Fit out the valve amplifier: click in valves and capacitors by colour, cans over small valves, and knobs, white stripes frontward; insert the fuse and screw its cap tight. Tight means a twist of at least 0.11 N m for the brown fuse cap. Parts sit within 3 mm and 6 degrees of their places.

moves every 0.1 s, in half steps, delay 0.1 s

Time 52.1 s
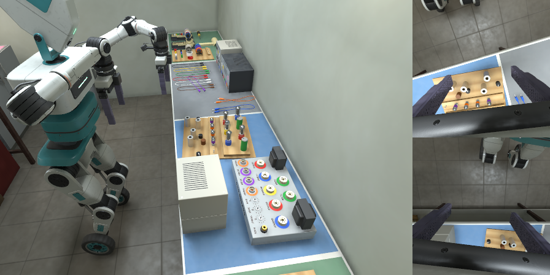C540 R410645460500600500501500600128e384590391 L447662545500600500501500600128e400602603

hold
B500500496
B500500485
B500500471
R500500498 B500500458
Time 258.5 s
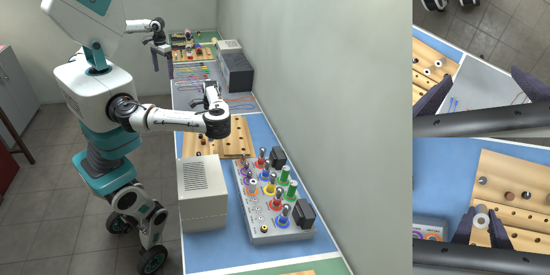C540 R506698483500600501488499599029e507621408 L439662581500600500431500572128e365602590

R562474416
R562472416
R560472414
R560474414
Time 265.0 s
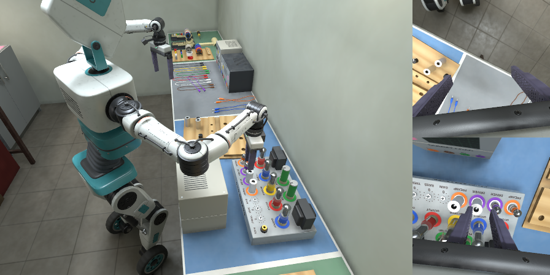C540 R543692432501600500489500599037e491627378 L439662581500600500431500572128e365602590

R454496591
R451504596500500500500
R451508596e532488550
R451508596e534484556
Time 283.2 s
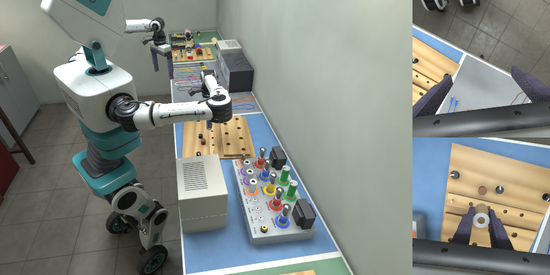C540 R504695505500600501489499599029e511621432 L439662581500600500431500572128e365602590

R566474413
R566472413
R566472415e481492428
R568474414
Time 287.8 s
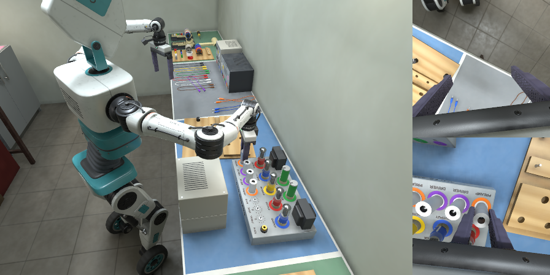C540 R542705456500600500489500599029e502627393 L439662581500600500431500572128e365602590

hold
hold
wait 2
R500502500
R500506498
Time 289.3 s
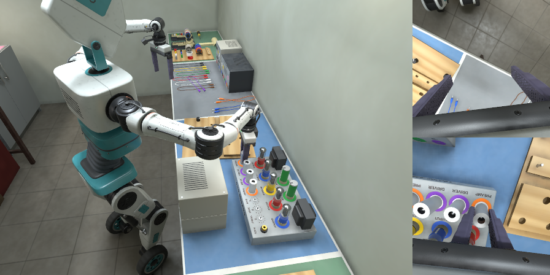C540 R542707456500600501489500599029e502627394 L439662581500600500431500572128e365602590

R500520500
R500524500
R500528500
hold
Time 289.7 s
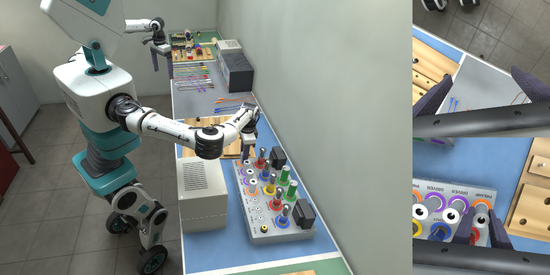C540 R542708456501600500489500599029e502627394 L439661581500600500431500572128e365602590

R500528500
hold
hold
R500512500
R500498500
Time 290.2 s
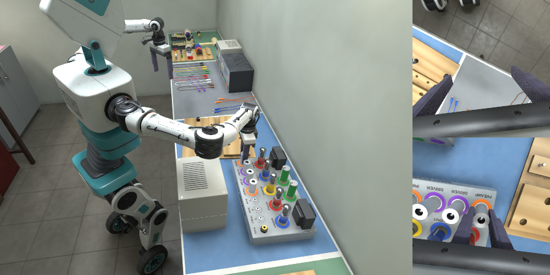C540 R542708456501600500489500599029e502628394 L439662581500600500431500572128e365602590

R500496500
hold
hold
hold
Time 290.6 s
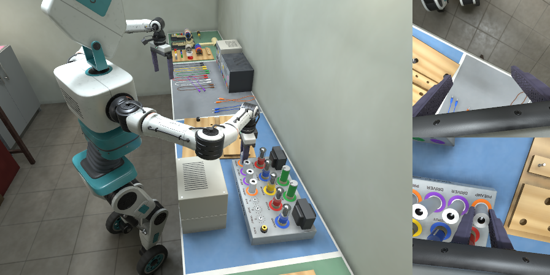C540 R542708456500600500489500599029e502628394 L439662581500600500431500572128e365602590

R500496500500500502510
R500496500500500502508
hold
hold
R500496500500500500500
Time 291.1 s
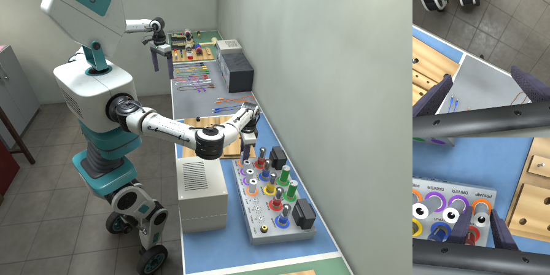C540 R542708456500600500489500599037e502627394 L439661581500600500431500572128e365602590

R500480500
R498460500
R498444500
R496438501
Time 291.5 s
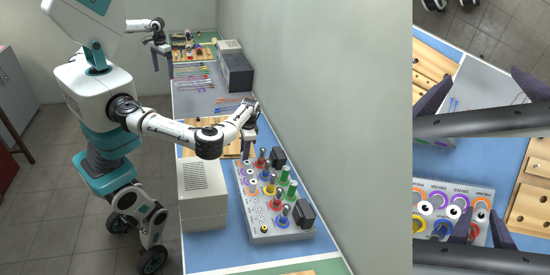C540 R542702457500600500489500599037e501627393 L439662581500600500431500572128e365602590

R487448505500496500500
R474464512500490500500
R458482522500482500500
R447496527499474502500e501492504
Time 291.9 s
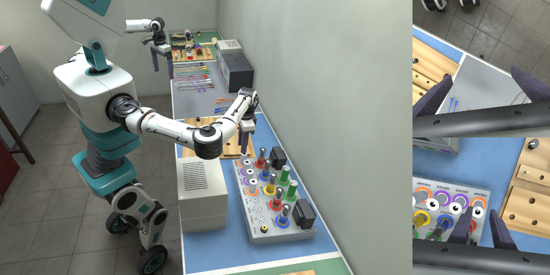C540 R539692458501600501485499599037e501625392 L439662581500600500431500572128e365602590

R436510534499468502500
R431518537500466500500
R426524536500464500500
R426524536500464502500
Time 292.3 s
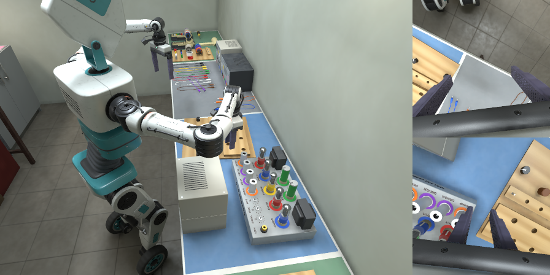C540 R523694466501600500461500592037e501624393 L439662581500600500431500572128e365602590

R427524538500464502500
R429526537500464500500
R427528538500464500500e516498531
R426530536500466502500e516500535
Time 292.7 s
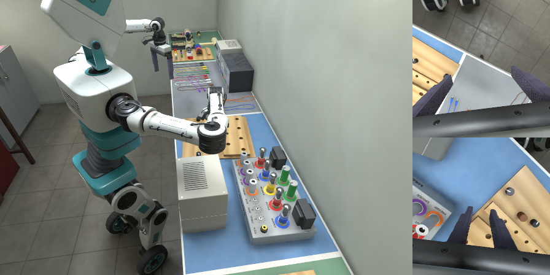C540 R507700474501600500437501578037e504625398 L439662581500600500431500572128e365602590

R429536537500466502500e518504541
R434546534500468502500e517510547
R445556527500474502500
R461562519502484500500
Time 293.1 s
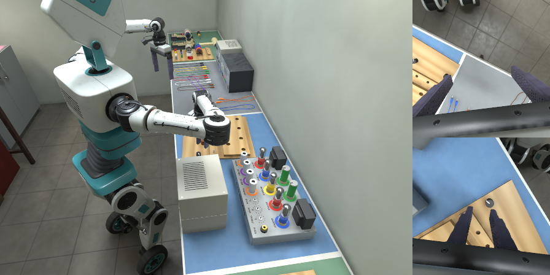C540 R492709481500600500420500560037e508626408 L439662581500600500431500572128e365602590

R480556511502492500500
R493544504
R500524500
hold
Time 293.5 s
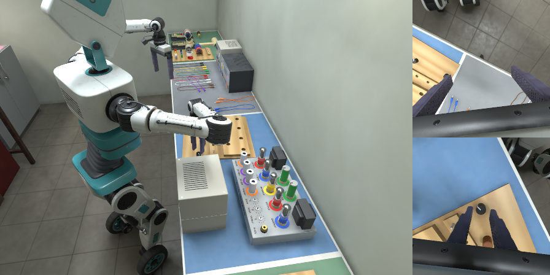C540 R488720483500600500416500555037e509631414 L439662581500600500431500572128e365602590

hold
hold
R500512500
R500526500
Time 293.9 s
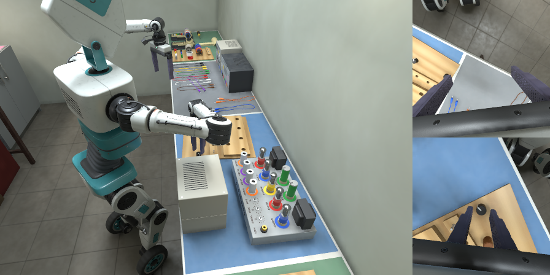C540 R489720483500600501417500555037e509631414 L439662581500600500431500572128e365602590

R500532500
R500528500
R500516500
hold
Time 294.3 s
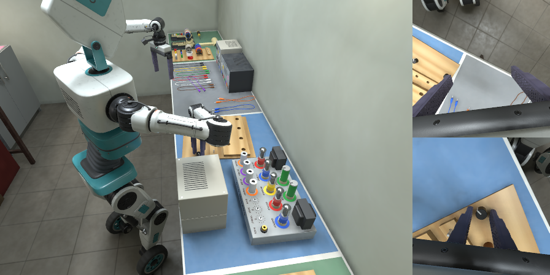C540 R489726483500600500417500555037e509634415 L439662581500600500431500572128e365602590

hold
R500500500500500500463
hold
hold
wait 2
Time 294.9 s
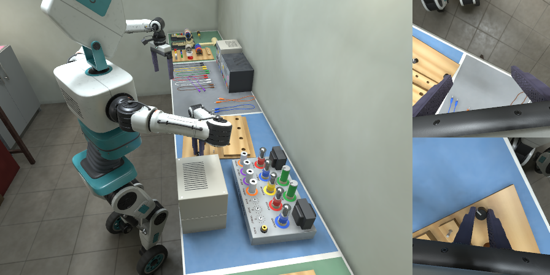C540 R489726483500600500417500555023e509634415 L439662581500600500431500572128e365602590

hold
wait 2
R500478498
R503456497
R512440489500504500500e496472472
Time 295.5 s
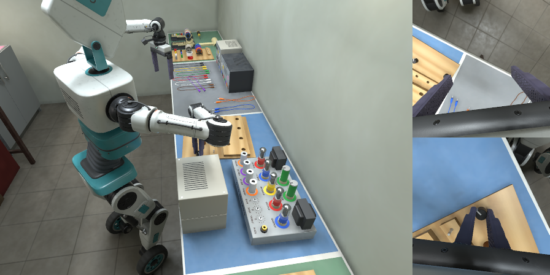C540 R489723483500600501417500555023e509633414 L439662581500600500431500572128e365602590

R521432477500508500500e491466461
R535436465498518500500
R545446455498526500500
R553456446500532500500
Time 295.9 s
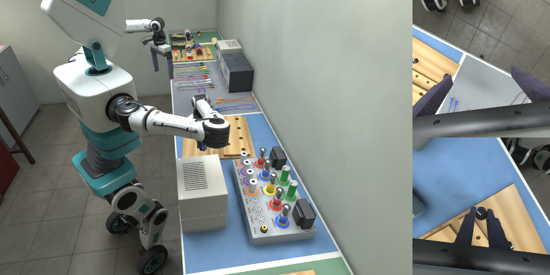C540 R494709477500600500422500563023e507627406 L439662581500600500431500572128e365602590

R557464444500534500500
R558472441498536500500
R558478441498538500500
R558482441500538500500
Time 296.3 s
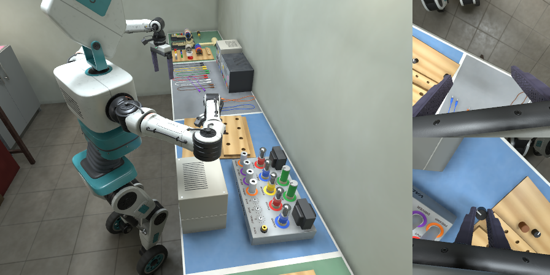C540 R507702465499600501442499581023e500626391 L439662581500600500431500572128e365602590

R560486441500538498500
R560488441498536499500
R560488441498536500500
R557490444500536500500
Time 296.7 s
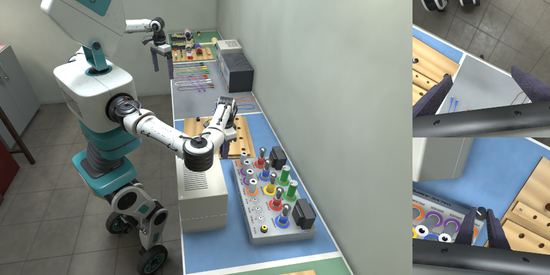C540 R520699452500600500467499594023e494627382 L439662581500600500431500572128e365602590

R551490447500534498500
R540492454500528498500
R531492458500524498500
R525494457498522500500
